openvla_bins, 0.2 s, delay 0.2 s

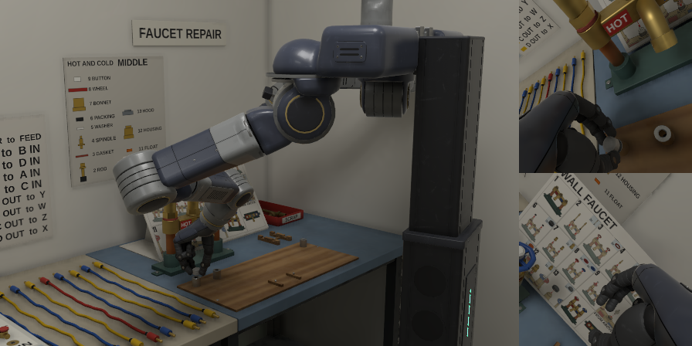R -15 -64 1732, 0 98 20, -88 -10 46, 30, tips 15 24 124, 24 69 125, 7 69 125, -10 40 66, -22 39 60. L -148 224 1440, 1 98 20, 88 9 -47, 14, tips 15 -31 124, 23 -61 125, 7 -59 126, -10 -42 59, -22 -41 54. Base. Camera 1380, 0 -98 -20

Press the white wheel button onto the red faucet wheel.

128 128 128 128 128 128 79 128 128 128 128 128 128 128 128 128 128 128 128 128 128 128 126 108 127 128 128 128 0 128 128 128 128 128 128 128 128 128 128 128 128 128 128 128 128 128 128
